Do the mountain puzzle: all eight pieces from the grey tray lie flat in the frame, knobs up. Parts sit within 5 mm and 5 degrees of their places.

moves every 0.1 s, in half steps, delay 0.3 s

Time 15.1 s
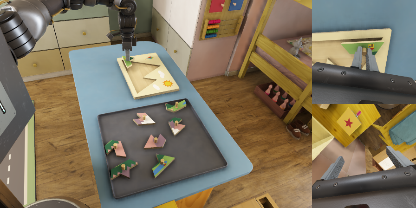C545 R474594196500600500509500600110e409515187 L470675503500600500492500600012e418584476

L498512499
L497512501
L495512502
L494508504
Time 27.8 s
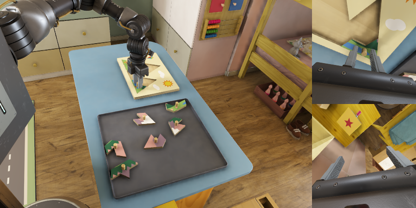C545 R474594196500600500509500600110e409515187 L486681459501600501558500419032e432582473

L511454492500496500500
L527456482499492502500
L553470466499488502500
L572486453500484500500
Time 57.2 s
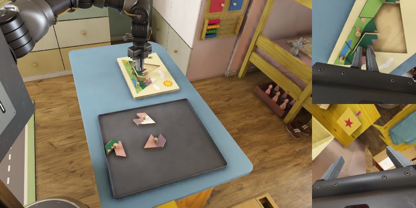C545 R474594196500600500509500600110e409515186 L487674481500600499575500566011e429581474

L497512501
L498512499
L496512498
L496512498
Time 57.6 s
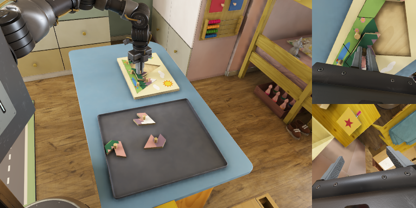C545 R474594196500600500509500600110e409515186 L487678481500600499575500566011e431582473

L496510498
L498508499
hold
hold
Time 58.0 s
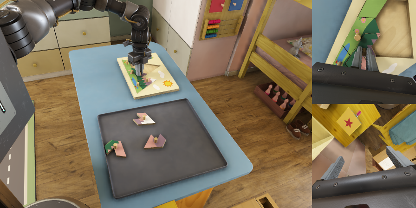C545 R474594196500600500509500600110e409515186 L487681480500600500575500566011e431583473

hold
L497502501500500500521
hold
hold
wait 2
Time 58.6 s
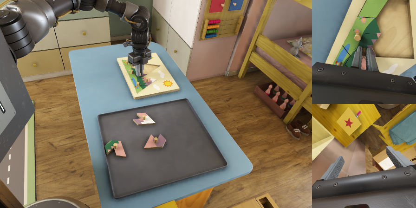C545 R474594196500600500509500600110e409515186 L487681480500600500575500566011e432583473

L498502499
L498500499
L497496501
L497488501
L498472499
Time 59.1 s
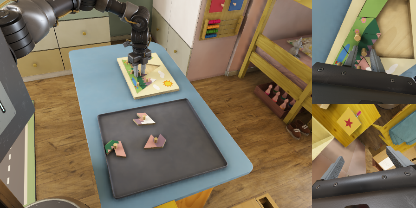C545 R474594196500600500509500600110e409515186 L487681480500600500575500566032e432583473

L497458496
L499452484
L501456467
L505470440500502500500
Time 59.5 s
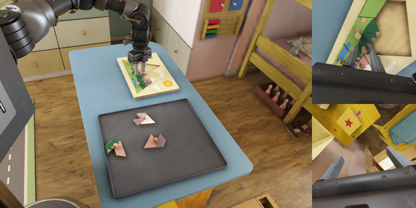C545 R474594196500600500509500600110e409515186 L487677480500600500575500566032e430582473

L508484419
L512494403500504500500
L511500396
L510502394
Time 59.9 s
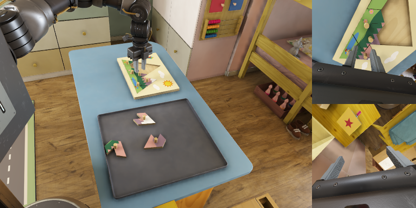C545 R474594196500600500509500600110e409515186 L488669472501600500576500565032e428581474

L511502392499502502500
L511502392497504501500
Re516500508 L511502392498504499500e574488467
L510502394498504499500
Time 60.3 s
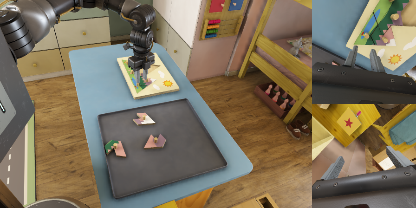C545 R474594196500600500509500600110e409515186 L491669448500600500577499564032e437580471

L512502394
L510512398499502502500
L510520402500504500500
L508526417
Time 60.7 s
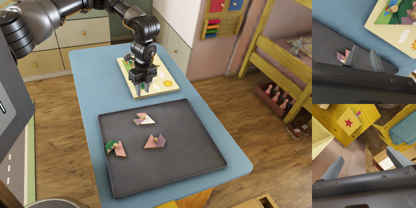C545 R474594196500600500509500600110e409515187 L493669429501600500578499562032e447578467

L504528437
L502522465e537508469
L501512485e521504484
L499506497e512502490
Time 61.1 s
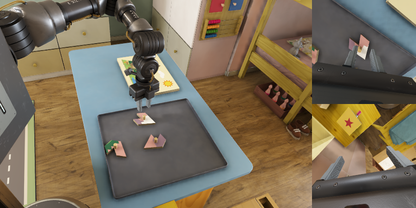C545 R474594196500600500509500600110e409515187 L496673409500600501579499561032e464580456

Le508502493
hold
hold
hold
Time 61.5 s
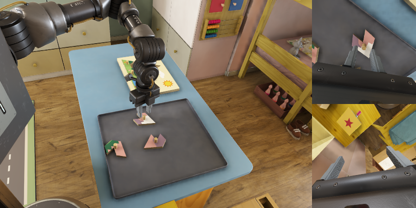C545 R474594196500600500509500600110e409515187 L496675407500600500579500561032e466580454

L497510501
L497520501
L497530501
L499532502
L499526502
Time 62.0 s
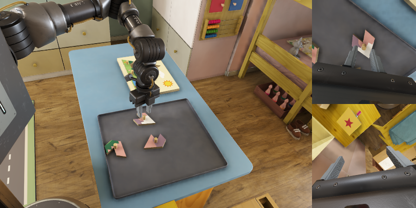C545 R474594196500600500509500600110e409515187 L496675407501600500579500561032e466581454

L497518501
hold
hold
hold
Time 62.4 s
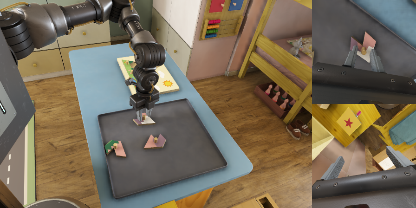C545 R474594196500600500509500600110e409515187 L496681407500600500579500561032e466584454

L497502501500500500468
hold
hold
hold
hold
